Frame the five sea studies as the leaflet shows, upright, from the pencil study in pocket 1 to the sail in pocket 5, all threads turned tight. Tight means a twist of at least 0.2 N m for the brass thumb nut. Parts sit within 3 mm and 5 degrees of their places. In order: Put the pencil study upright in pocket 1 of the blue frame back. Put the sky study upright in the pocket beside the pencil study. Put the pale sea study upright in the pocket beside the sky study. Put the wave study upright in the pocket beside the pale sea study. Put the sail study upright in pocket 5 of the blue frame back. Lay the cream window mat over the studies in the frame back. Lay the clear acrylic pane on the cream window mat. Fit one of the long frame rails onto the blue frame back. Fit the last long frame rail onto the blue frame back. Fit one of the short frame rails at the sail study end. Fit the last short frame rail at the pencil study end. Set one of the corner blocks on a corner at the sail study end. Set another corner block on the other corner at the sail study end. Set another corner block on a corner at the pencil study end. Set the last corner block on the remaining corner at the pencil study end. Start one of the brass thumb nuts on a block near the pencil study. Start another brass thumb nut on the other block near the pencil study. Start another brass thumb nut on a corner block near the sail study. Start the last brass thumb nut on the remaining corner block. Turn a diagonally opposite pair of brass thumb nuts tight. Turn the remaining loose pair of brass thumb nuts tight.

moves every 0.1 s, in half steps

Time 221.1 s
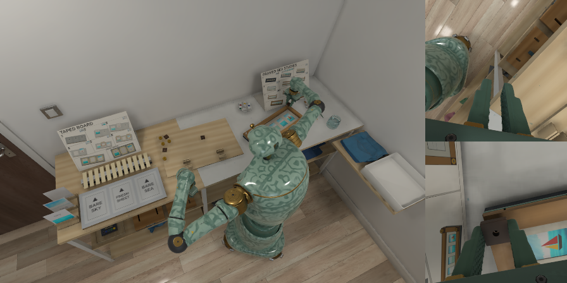C555 R646831570500600500561500421029e660764500 L467810378500600500424500565014e463770307

R500508500
hold
hold
R500500500
R500494500
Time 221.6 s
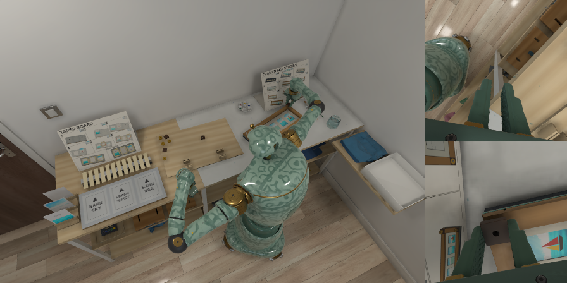C555 R646831570500600500561500421029e660764500 L467810378500600501424500565014e463770307

R499494498
hold
R499502498
R498506501
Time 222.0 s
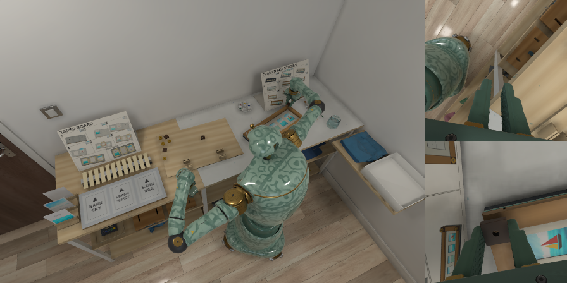C555 R646831570500600501561501421029e660764500 L467810378500600501424500565014e463770307

R500510500
R500508500
hold
hold
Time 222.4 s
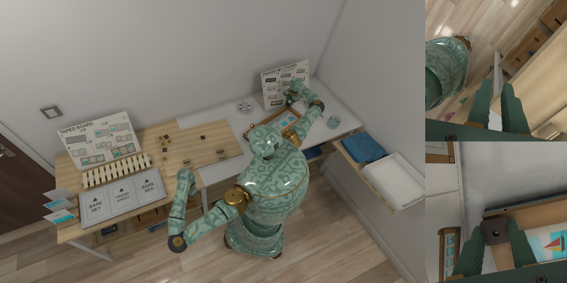C555 R646832570500600500561500421029e660764500 L467810378500600500424500565014e463770307

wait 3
R502500499
hold
hold
R502498499
hold
R502500499
R502504499
R502508499
R502512499
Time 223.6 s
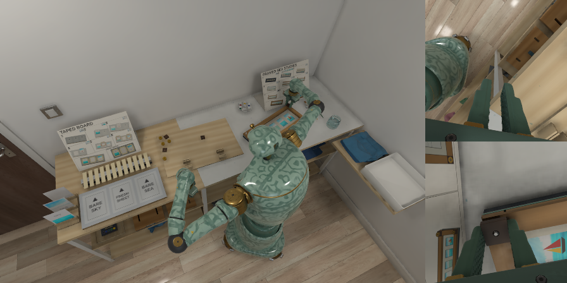C555 R646833570500600500561501421029e660764500 L467810378500600501424500565014e463770307

R500512500
R500508500
hold
hold
R500502500500500500510
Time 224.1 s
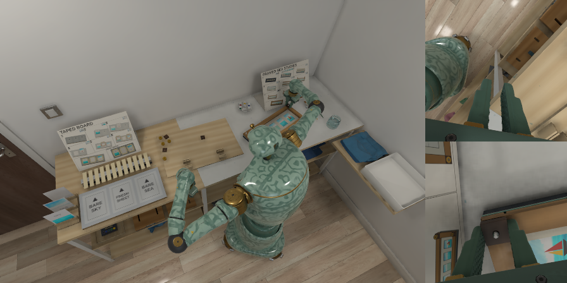C555 R646835570500600500561500421029e660765500 L467810378500600501424500565014e463770307

R500502500500500500509
hold
hold
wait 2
R491482499501498502500
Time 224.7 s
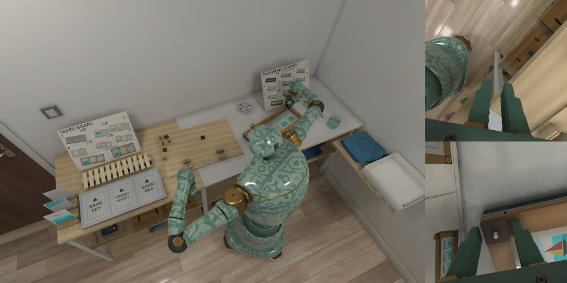C555 R646835570500600500561500421038e660765500 L467810378500600500424500565014e463770307

R477462495501494502503
R444460486499488504503
R412472478496480508500
R393484474495476510500
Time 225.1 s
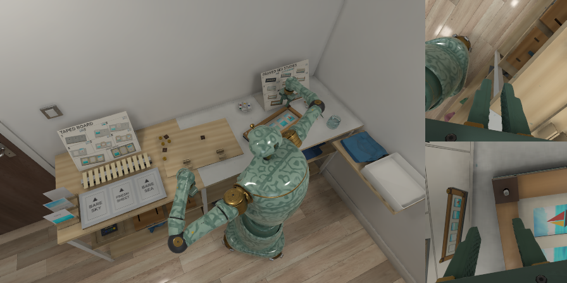C555 R632827567496600499569502428041e660764500 L467810378500600500424500565014e463770307

R393488472497476510500
R395488467498476507500
R394488463498474505500
R395490461498476505500
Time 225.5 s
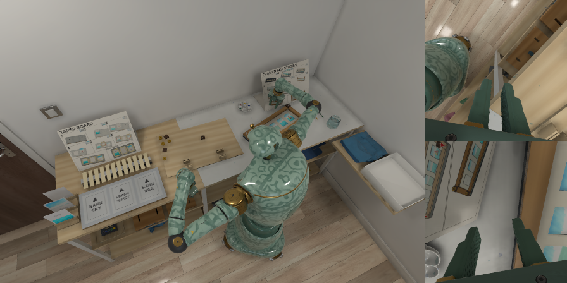C555 R610825560492600497581504441041e657767502 L467810378500600500424500565014e463770307

R395494461499476504500
R399496459501476504500
R398498458501476504500
R396498458501478504500e454532525
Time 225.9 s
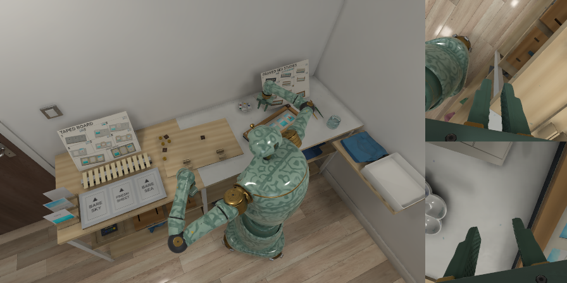C555 R588824552491599496590507456041e650774507 L467810378500600500424500565014e463770307

R397500460501480502500e447530525
R395502461503480503500e439532526
R397502460503482503500
R397504460503482503500
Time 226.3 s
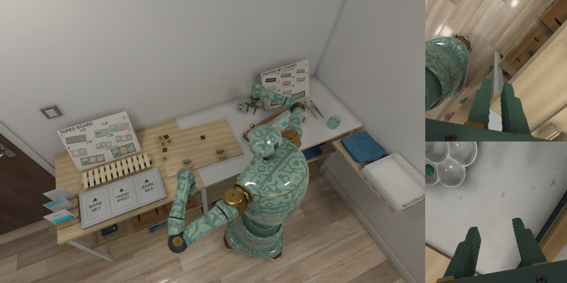C555 R569825544490599497594509467041e638781512 L467810378500600500424500565014e463770307

R397504462503484503500
R395502461504484505500
R397502460504484505500
R397502460503486503500
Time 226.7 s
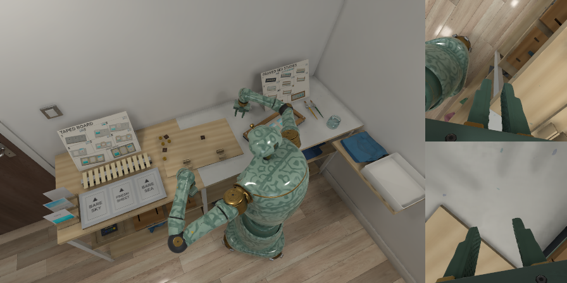C555 R547825536488599498597511479041e621786515 L467810378500600500424500565014e463770307

R397502462503486503500
R397502460503486503500
R398502458504486501500
R400500457504486499500
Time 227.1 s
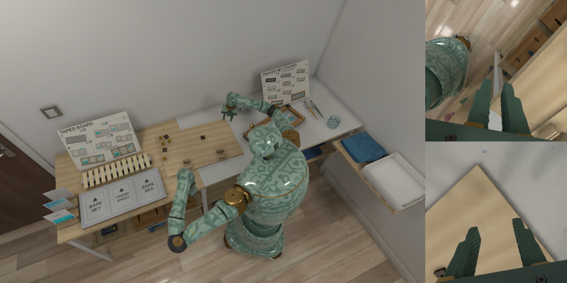C555 R525826528488599499599512490041e601789515 L467810378500600500424500565014e463770307

R400500457502486499500
R401502454504486499500
R402502452503484497500
R404502451502484495500
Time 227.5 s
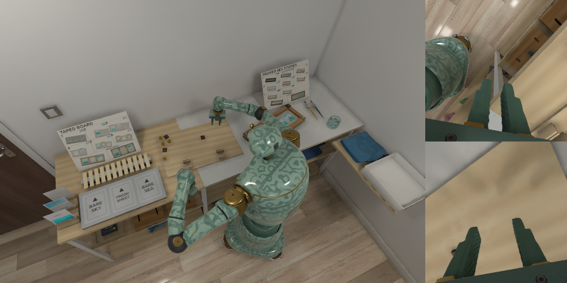C555 R504826519490599499599510500041e580788510 L467810378500600500424500565014e463770307

R404502449502482493500
R411504447503482490500
R417504446503482490500
R439510460502484493500
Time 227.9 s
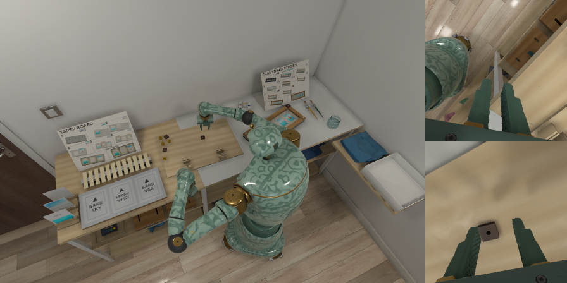C555 R483827507498600500599502515041e558784497 L467810378500600500424500565014e463770307

R461516474502488495500
R483512489
R497506497
hold
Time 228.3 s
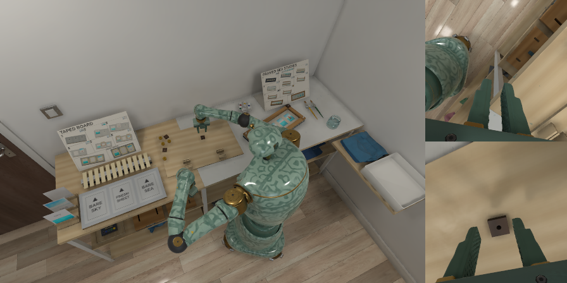C555 R480829504500600501598500519041e551782491 L467810378500600500424500565014e463770307

hold
hold
hold
R502514489
R503530478
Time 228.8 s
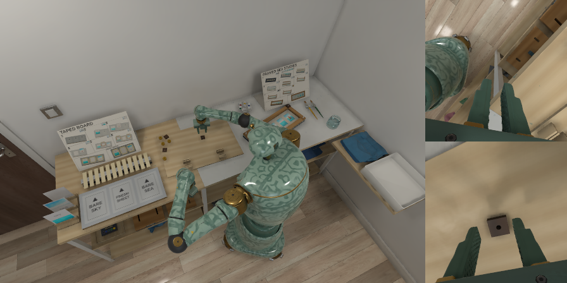C555 R480831503500600501598500519041e552783491 L467810378500600500424500565014e463770307

R503538473
R503536478
R504532486
R502528495
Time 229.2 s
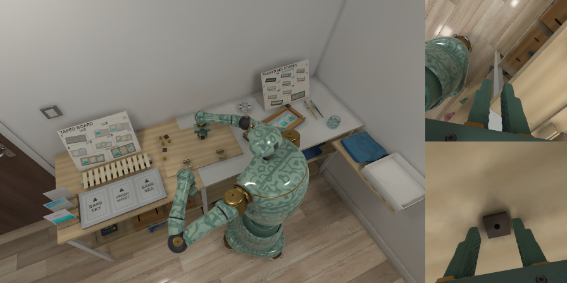C555 R481839499500600501598500519041e553789491 L467810378500600500424500565014e463770307

R502520499
R502514499
hold
R500502500
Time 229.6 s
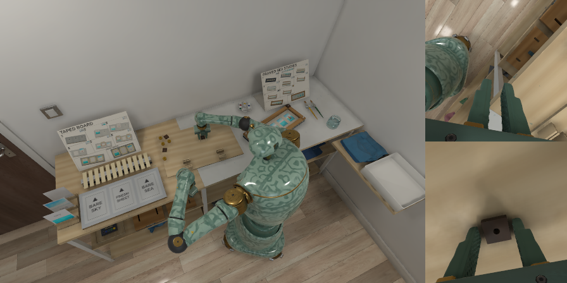C555 R481841499500600501598500519041e553790490 L467810378500600501424500565014e463770307

R500502500499500498460
hold
hold
hold
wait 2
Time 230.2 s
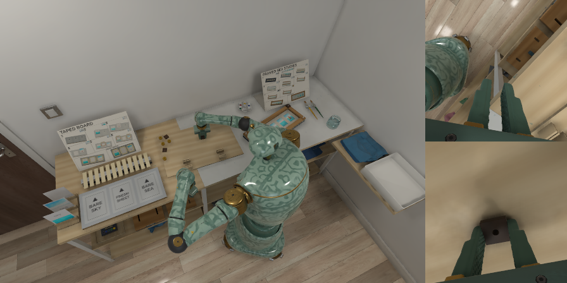C555 R481841499500600500598500519029e553790490 L467810378500600500424500565014e463770307

R506474500
R518450504500504500500
R555446512499510503500
R598458520498518501500
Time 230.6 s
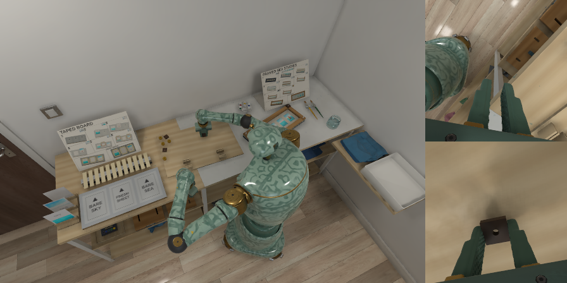C555 R485834500499600501599501515029e558789496 L467810378501600501424500565014e463770307

R626470526499522498500
R632480525499522496500
R634482525497522497500
R635482527497524497500
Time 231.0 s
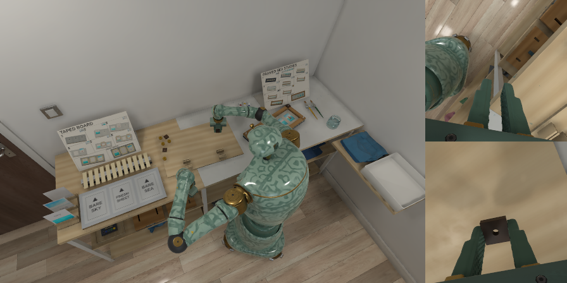C555 R511829505498600501600502500029e583789511 L467810378501600501424500565014e463770307

R635482527497524497500
R632484525499522496500
R635484527499522498500
R635486527499524498500
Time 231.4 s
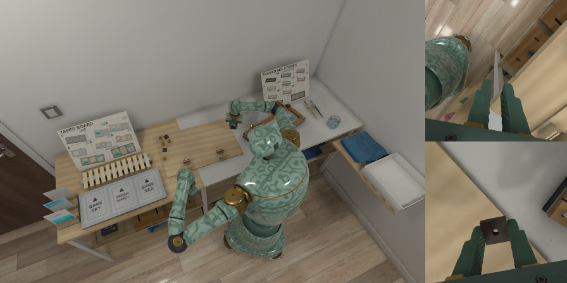C555 R539826511499600501599501483029e611784517 L467810378501600501424500565014e463770307

R635490527499524498500
R635496527499522498500
R633498527499522498500
R632498525499522498500
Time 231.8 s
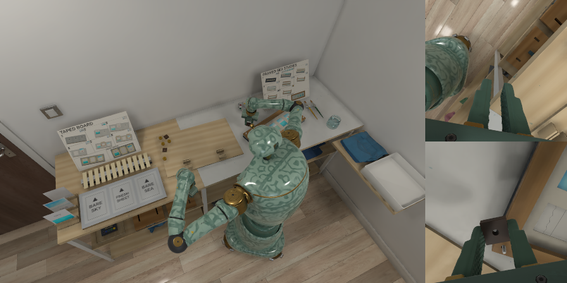C555 R566825516499600501595501467029e639777512 L467810378501600501424500565014e463770307

R635498527499524498500
R635498527499524498500
R633496527500522500500
R630496526500522500500
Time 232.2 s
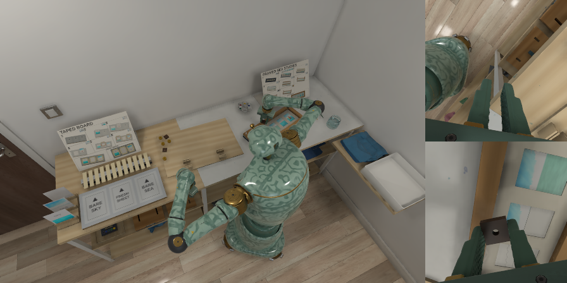C555 R594825522500600500588500452029e662763497 L467810378500600501424500565014e463770307

R630498526500522500500
R633500527499522498500
R632498525499522498500
R632498525500522500500e535474432
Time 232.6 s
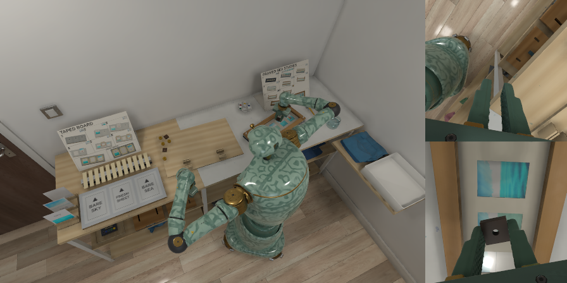C555 R621825527500600500579500439029e674750481 L467810378500600501424500565014e463770307

R630498526502524499500e530486441
R632498525502524499500e523492452
R630498526499522498500e516494462
R621500525499520498500e510500475
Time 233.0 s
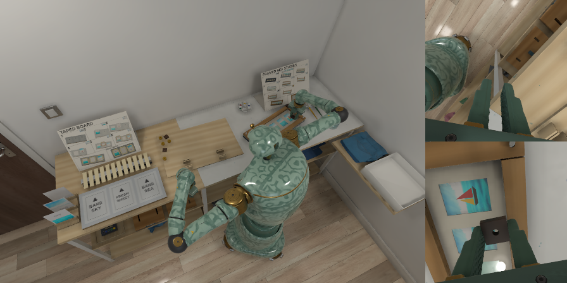C555 R649825533499600500568501426029e679748470 L467810378500600501424500565014e463770307

R591508519501516497500
R559514511501510497500
R529510505
R509504501500502500500
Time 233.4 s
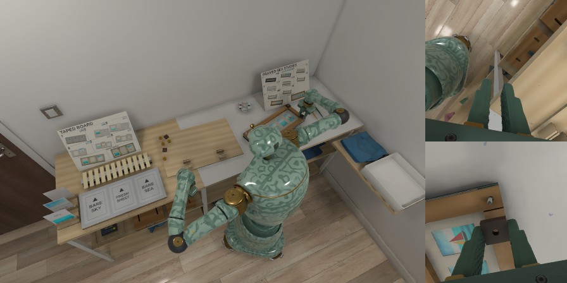C555 R663827536500600500561500421029e680749468 L467810378500600501424500565014e463770307

hold
hold
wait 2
R498500501
hold
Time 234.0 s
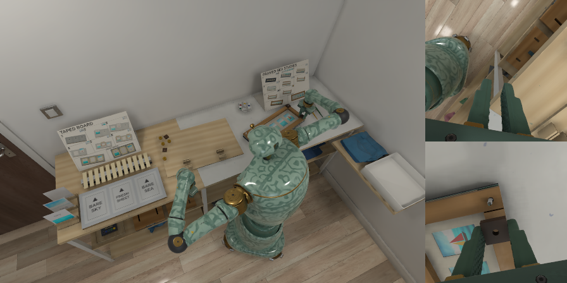C555 R663827536500600500561500421029e680749469 L467810378500600500424500565014e463770307

hold
hold
R515504512
R527508522499500498500
R527510522
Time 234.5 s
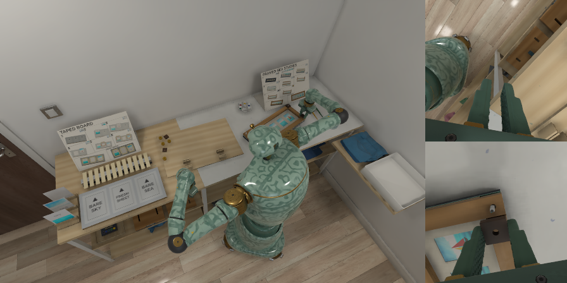C555 R665828538500600500561500421029e679751470 L467810378500600501424500565014e463770307

R521510516
R512506509
hold
R502500499
